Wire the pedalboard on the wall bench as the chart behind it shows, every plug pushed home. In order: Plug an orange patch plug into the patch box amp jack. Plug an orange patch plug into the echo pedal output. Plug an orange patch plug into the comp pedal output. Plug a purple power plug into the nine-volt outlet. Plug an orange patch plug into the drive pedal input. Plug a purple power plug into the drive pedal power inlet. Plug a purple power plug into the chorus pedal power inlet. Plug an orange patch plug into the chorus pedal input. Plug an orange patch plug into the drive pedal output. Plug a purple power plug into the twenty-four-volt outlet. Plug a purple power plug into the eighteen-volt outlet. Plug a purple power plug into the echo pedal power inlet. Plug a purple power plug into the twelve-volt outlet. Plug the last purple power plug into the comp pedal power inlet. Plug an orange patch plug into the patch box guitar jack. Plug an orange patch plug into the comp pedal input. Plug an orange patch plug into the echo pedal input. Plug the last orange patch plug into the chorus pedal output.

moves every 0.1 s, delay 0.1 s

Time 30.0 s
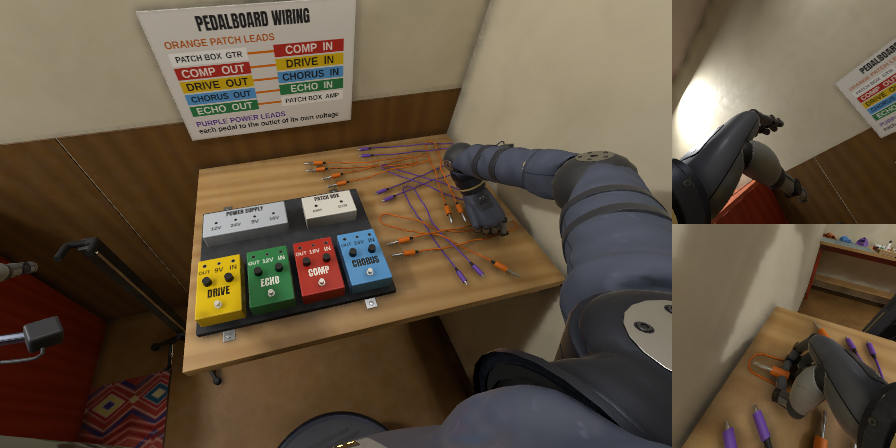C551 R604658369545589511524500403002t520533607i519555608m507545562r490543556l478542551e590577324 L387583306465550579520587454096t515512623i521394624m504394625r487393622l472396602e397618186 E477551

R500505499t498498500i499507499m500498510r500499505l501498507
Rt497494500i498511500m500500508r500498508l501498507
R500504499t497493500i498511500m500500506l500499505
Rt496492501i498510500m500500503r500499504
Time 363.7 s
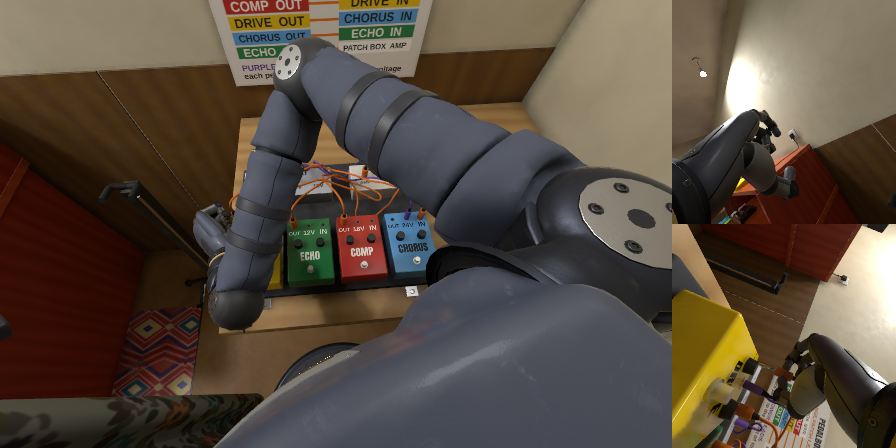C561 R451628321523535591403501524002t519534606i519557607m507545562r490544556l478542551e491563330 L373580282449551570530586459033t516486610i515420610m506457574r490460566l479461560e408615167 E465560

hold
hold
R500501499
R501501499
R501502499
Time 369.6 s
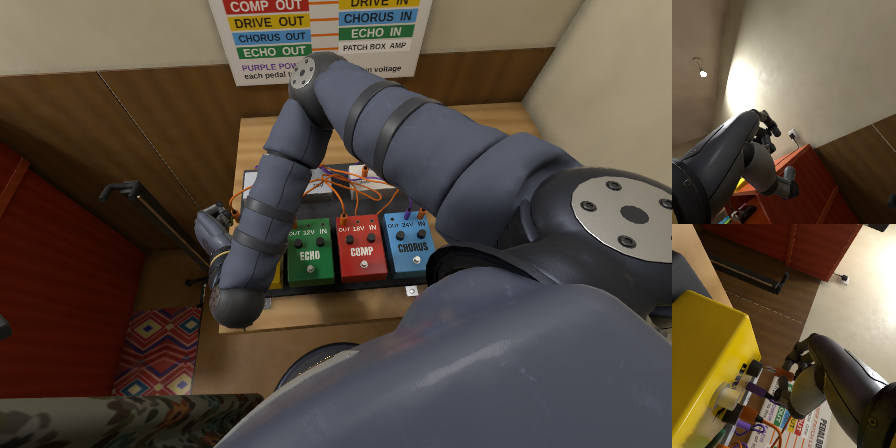C560 R451629322523535591403501524002t518534606i519556608m507546563r490544556l478542551e495568332 L373580282449551570530586459033t516486610i515420610m506457574r490460566l479461560e407615168 E465560

R500496501t502516491i503484489m500500499r500500499
R500499501t501512494i502488492l500500499
R500500502t501509496i501491495e503503501
R500501502e504504502
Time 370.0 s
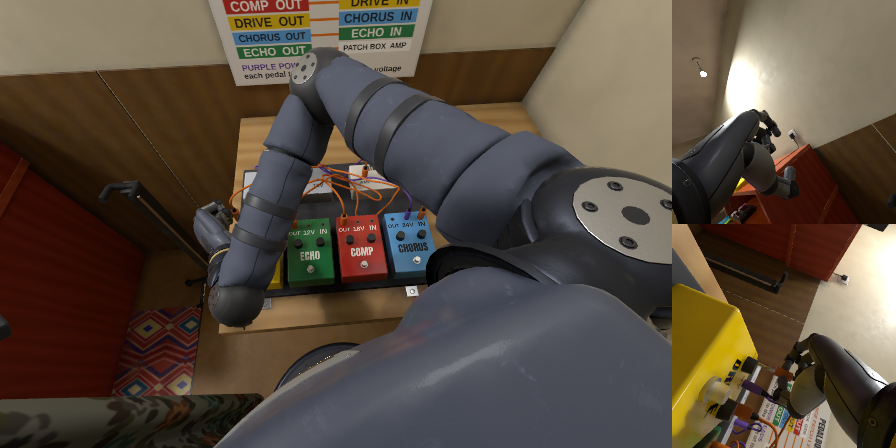C561 R451628322523535591403501524002t518534606i519556608m507546562r490544556l478542550e495567332 L373580282449551570530586459033t516486610i515420610m506457574r490460566l479461560e408615168 E465560

Ri501490494l500500501e502502501
hold
hold
hold
R500502500e503505501
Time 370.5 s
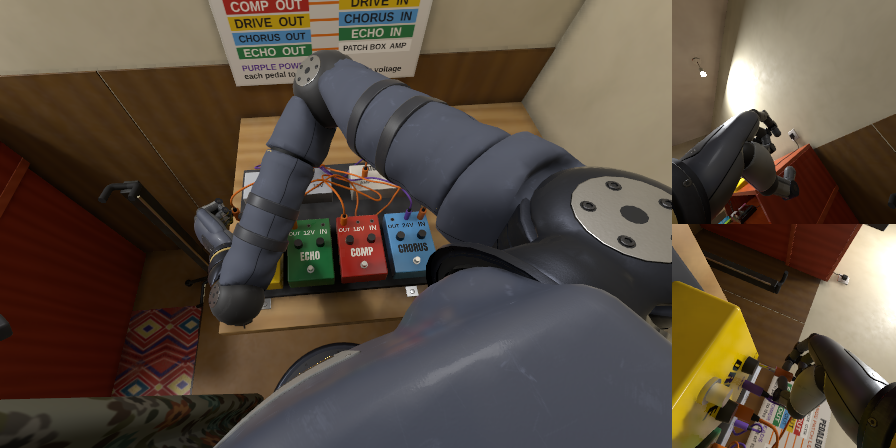C561 R451628323523535591403501524002t518534607i518556608m507545562r490544555l478542551e496568333 L373580282449551570530586459033t516486610i515420610m506457574r490460566l479461560e408615167 E465560

R500504500e505510501
R500504501e505509501
R500503501e505508501
Rt502512494i503489493m500500501
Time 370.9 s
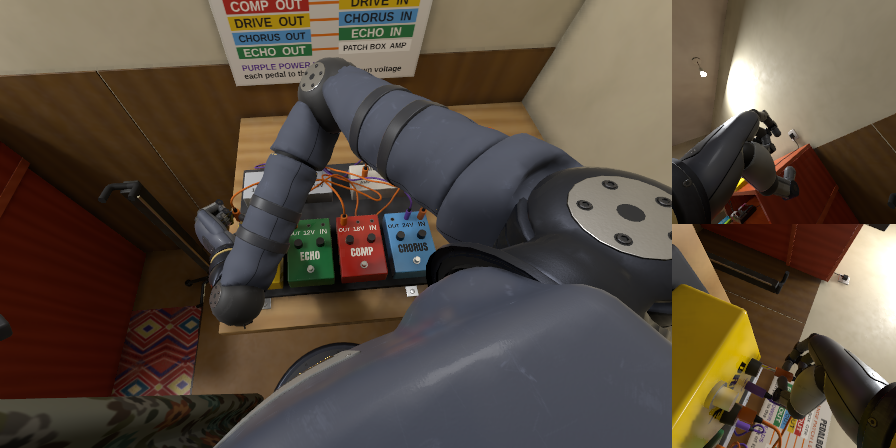C561 R451629323523535591403501524002t518534607i518556608m507545562r490544555l478542551e498571333 L373580282449551570530586459033t516486610i515420610m506457574r490460566l479461560e408615167 E465560

Rt502514493i503487492
Rt503516492i502484490
Rt503515492i497485490
Rt504511495i501488493m500500499
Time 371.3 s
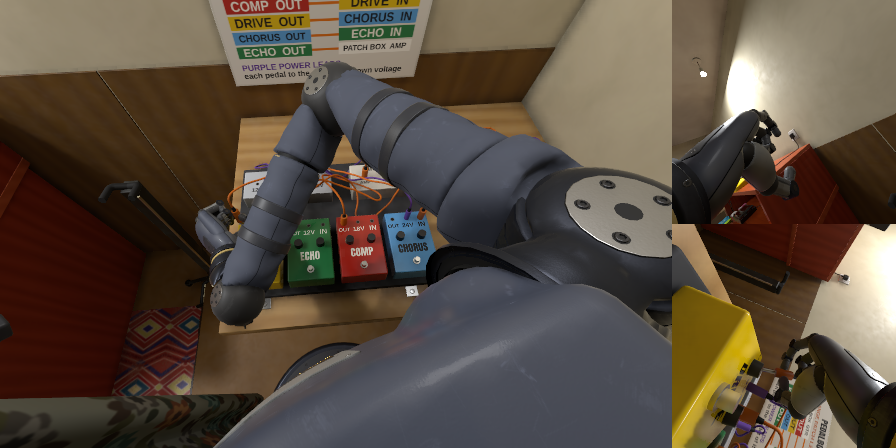C561 R451630323523535591403501524002t516534606i520556608m507545563r490544555l478542551e499572333 L373580282449551570530586459033t516486610i515420610m506457574r490460566l479461560e408615167 E465560

Rt502511495i502489494
R500501500t503514493i502486492
R500501499t501510495i500490494
R500501498t502510495
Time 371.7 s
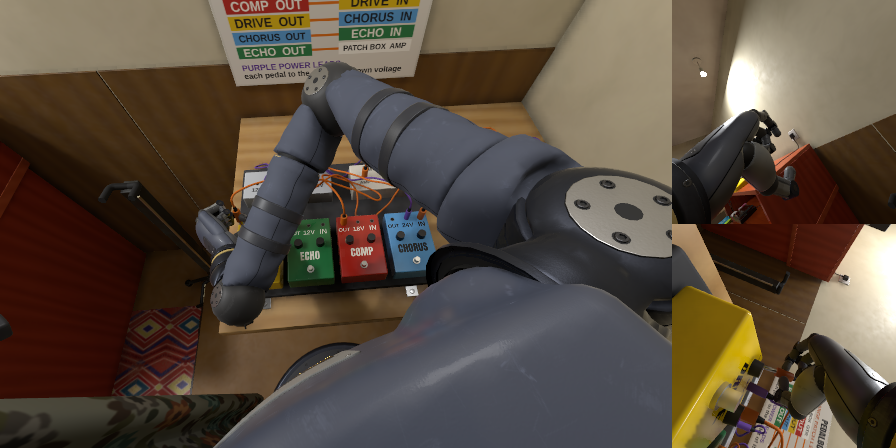C561 R451630323523535591403501524002t516534606i518557608m507545562r490544555l478542551e499572333 L373580282449551570530586459033t516486610i515420610m506457574r490460566l479461560e408615168 E465560

R501501497t503512494i503488493m500500501e493495497
R501501497t502510495i502490494e490490496
R500501498e491491496
R501501498e492493496
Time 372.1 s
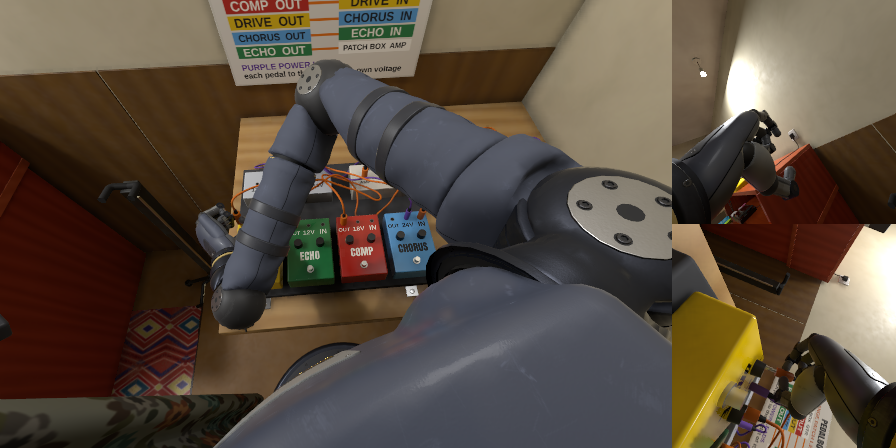C561 R451630322523535591403501524002t517534606i518557608m507545563r490544555l478542551e496570332 L373580282449551570530586459033t516486610i515420610m506457574r490460566l479461560e408615167 E465560

R501500498e493493497
R501500498e493494496
R501501497e493494496
R501501497e494496496
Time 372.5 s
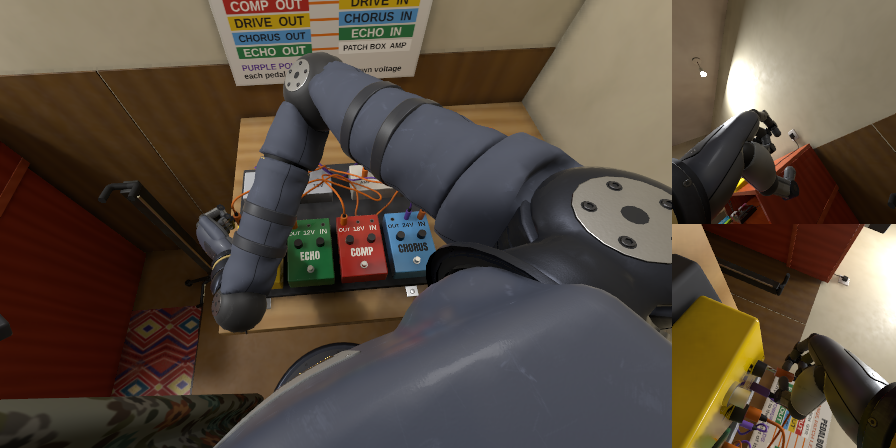C561 R451631321523535591403501524002t517534606i518557608m507545563r490544555l478542551e492567330 L373580282449551570530586459033t516486610i515420610m506457574r490460566l479461560e408614167 E465560

R501502498e496499497
R502503499e498501498
R502503499
Rt502512494i503488493
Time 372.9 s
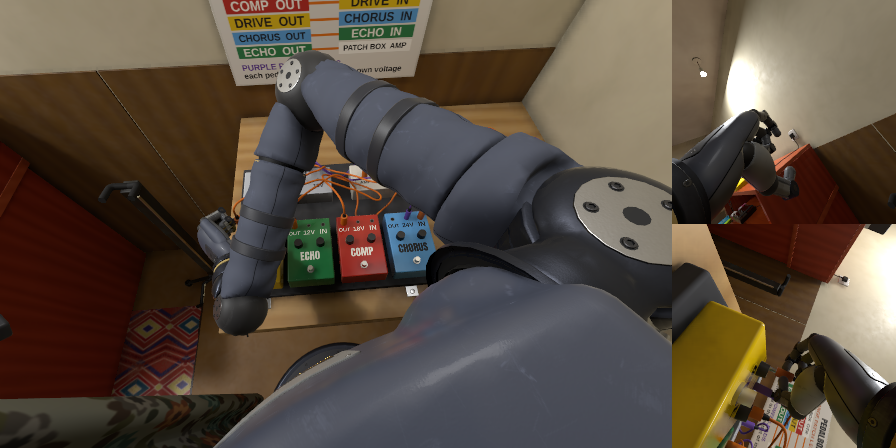C561 R452632320523535591403501524002t517534606i518557608m507545563r490544555l478542551e491567329 L373580282449551570530586459033t516486610i515420610m506457574r490460566l479461560e408614167 E465560

Rt502514492i503486491
R500500500t502516491i504484490
Rt502519489i504482487
R501502500t502521488i504480486
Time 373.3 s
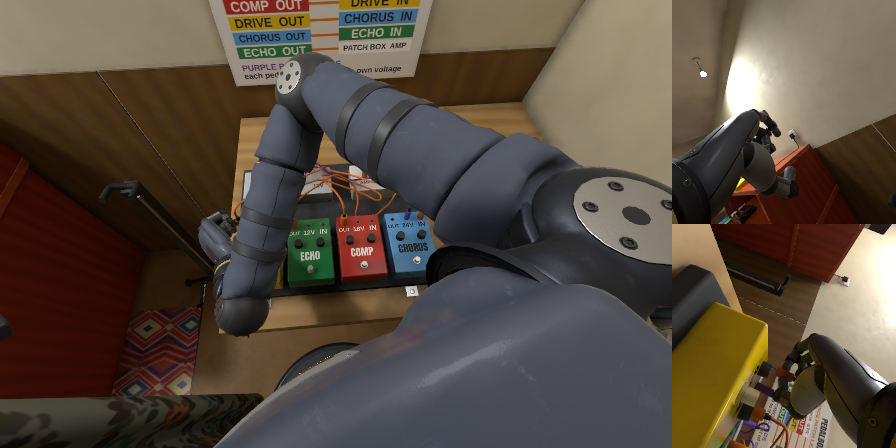C561 R452632320523535591403501524002t518534606i518557608m507545563r490544555l478542551e491567329 L373580282449551570530586459033t516486610i515420610m506457574r490460566l479461560e408615167 E465560

R501505500t502519489i504482487
R502506500t502520488i504480486
R502507499e503509500
R502507500e505511501
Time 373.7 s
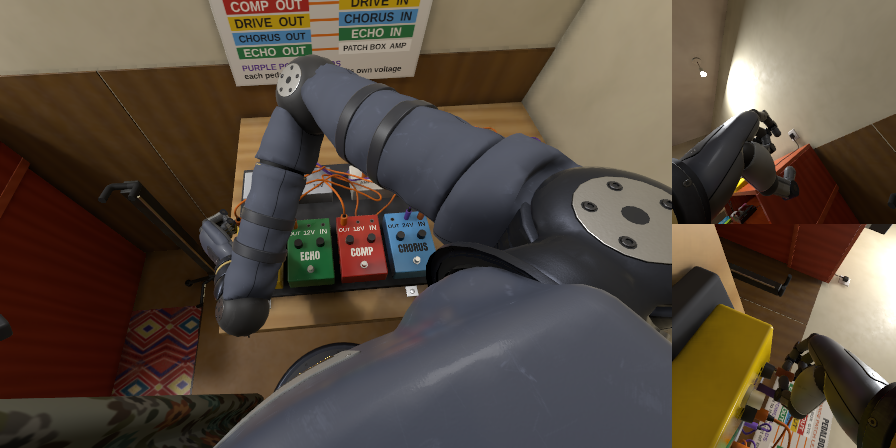C561 R452633320523535591403500524001t517535606i519557609m507545563r490544555l478542551e491568329 L373580282449551570530586459033t516486610i515420610m506457574r490460566l479461560e408615168 E465560

R502508500e504509501
R502508499e504510500
R502509499e505512500
R502511500e505512500
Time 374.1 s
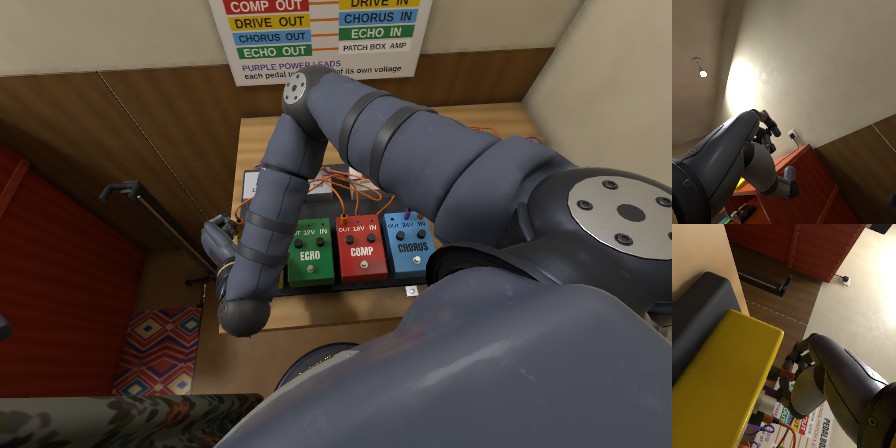C560 R452635320523535591403500525001t516535606i519557609m507545563r490544555l478542551e494573330 L373580283449551570530586459033t516486610i515420610m506457574r490460566l479461560e408615168 E465560

R503512500e506513500
R503510500e506513500
R503509500e506512500
hold
